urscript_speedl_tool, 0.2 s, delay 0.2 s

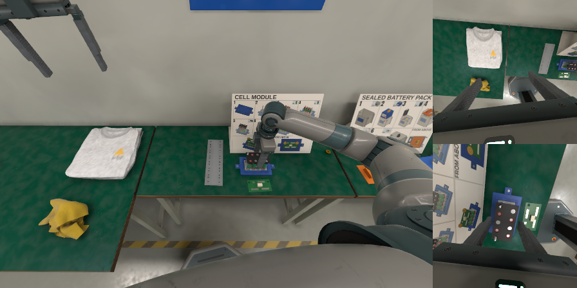R 192 645 418, 0 100 0, 1 0 -100, 72. L -379 234 436, 0 100 0, 98 0 22, 128. Base. Camera 1534, 0 79 61, 100 0 0

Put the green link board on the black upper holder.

speedl(in_tool([-0.017, 0.103, -0.045, -0.21, -0.20, -1.49]), a=5) # right
rq_move(111) # right
speedl(in_tool([0.000, 0.000, 0.000, 0.00, 0.00, 0.00]), a=5) # left
rq_move(0) # left
set_base([0.000, 0.000, 0.00])
